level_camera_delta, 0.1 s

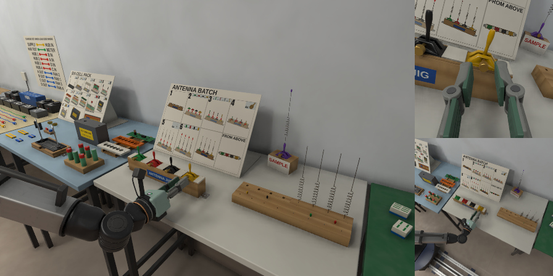R -91 414 605, 55 0 83, 79 -32 -52, 24. Base. Camera 476, -1 41 91, 100 2 0

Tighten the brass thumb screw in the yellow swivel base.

R506501508461501440500 B500500500
